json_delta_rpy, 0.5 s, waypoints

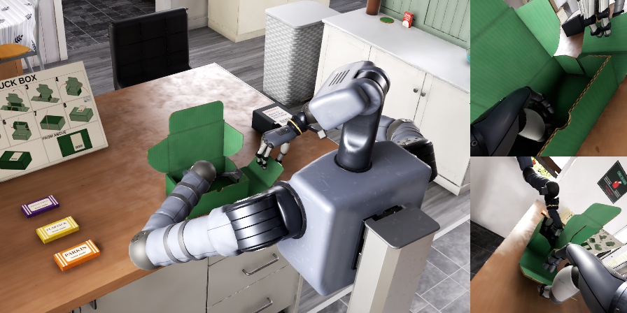R 574 -196 1000, 3 29 -96, 10 95 29, 28, tips 15 20 124, 24 63 126, 6 65 125, -10 40 66, -21 39 60. L 587 45 960, 13 -6 -99, -91 39 -14, 15, tips 15 -32 125, 24 -62 125, 6 -62 125, -10 -40 66, -21 -39 59. Base. Camera -671 803 2129, 67 -47 -57, -54 -84 6

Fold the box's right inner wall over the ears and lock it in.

{"right": {"position": {"x": 3.7, "y": 8.5, "z": 4.4}, "rotation": {"roll": -3.1, "pitch": 0.5, "yaw": 1.2}, "grip": 0.18, "thumb": {"thumb_x": -0.2, "thumb_y": 0.8, "thumb_z": 0.3}, "index": {"index_x": 0.1, "index_y": -12.4, "index_z": 0.1}, "middle": {"middle_x": 0.0, "middle_y": -9.6, "middle_z": 0.1}, "ring": {"ring_x": -0.8, "ring_y": 0.0, "ring_z": 0.0}, "little": {"little_x": -0.2, "little_y": 0.1, "little_z": -0.4}}, "left": {"position": {"x": -0.3, "y": 0.3, "z": -13.4}, "rotation": {"roll": 0.2, "pitch": 0.2, "yaw": 0.1}, "grip": 0.23, "thumb": {"thumb_x": 2.2, "thumb_y": 6.9, "thumb_z": 1.6}, "index": {"index_x": 0.1, "index_y": -0.2, "index_z": 0.1}, "middle": {"middle_x": -0.1, "middle_y": -0.2, "middle_z": 0.1}, "ring": {"ring_x": -0.1, "ring_y": -0.9, "ring_z": -0.6}, "little": {"little_x": 0.1, "little_y": -0.2, "little_z": -0.1}}}
